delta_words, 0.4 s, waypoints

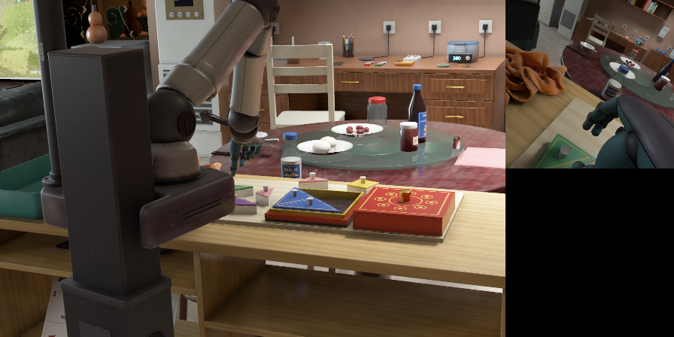R -69 536 2056, -21 94 26, 23 -21 95, 42, tips 15 18 124, 24 75 125, 6 75 125, -10 40 66, -22 39 60. Base. Camera 639, -1 26 97, 100 5 0

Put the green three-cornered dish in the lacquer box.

R left 1 down 2 tipaway 0 open 1t500500500m500500500r500500500l500500500 B500500500
